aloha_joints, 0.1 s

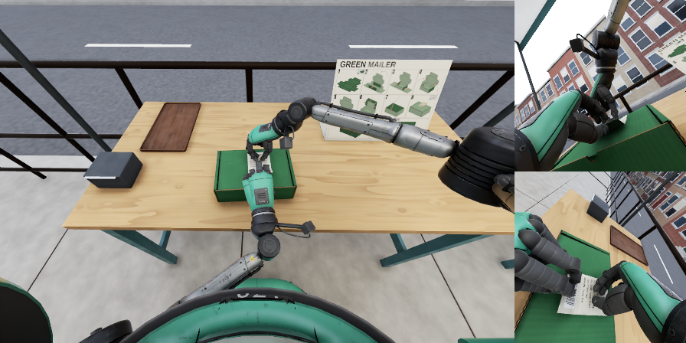R joints 75 33 -86 85 90 -48 -28, 514 -8 94, 0 0 -100, 29 96 0, 6, tips 15 36 124, 23 57 125, 6 58 125, -10 40 66, -21 39 60. L joints 2 10 -55 102 -93 -63 95, 440 -17 110, 86 6 -51, -50 -12 -86, 5, tips 14 -36 125, 24 -55 125, 6 -57 124, -10 -42 59, -22 -41 53. Torso joints 287. Base. Head 0 49. Camera 111 -1 553, 60 0 -80, 0 -100 0
[0.027, 0.172, -0.966, 1.785, -1.615, -1.094, 1.653, 0.06, 0.014, -0.036, 0.125, 0.024, -0.055, 0.125, 0.006, -0.057, 0.124, -0.010, -0.042, 0.059, -0.022, -0.041, 0.053, 1.308, 0.569, -1.496, 1.483, 1.577, -0.838, -0.487, 0.06, 0.015, 0.036, 0.124, 0.023, 0.057, 0.125, 0.006, 0.058, 0.125, -0.010, 0.040, 0.066, -0.021, 0.039, 0.060, 0.287, 0.000, 0.000, 0.000, -0.002, 0.849]

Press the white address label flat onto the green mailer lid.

[0.021, 0.173, -0.967, 1.797, -1.614, -1.095, 1.644, 0.14, 0.015, -0.032, 0.124, 0.024, -0.061, 0.125, 0.006, -0.061, 0.125, -0.010, -0.042, 0.061, -0.021, -0.039, 0.056, 1.294, 0.566, -1.500, 1.473, 1.577, -0.826, -0.500, 0.06, 0.014, 0.037, 0.125, 0.023, 0.057, 0.125, 0.006, 0.058, 0.125, -0.010, 0.040, 0.066, -0.022, 0.040, 0.059, 0.286, 0.000, 0.000, 0.000, -0.003, 0.849]
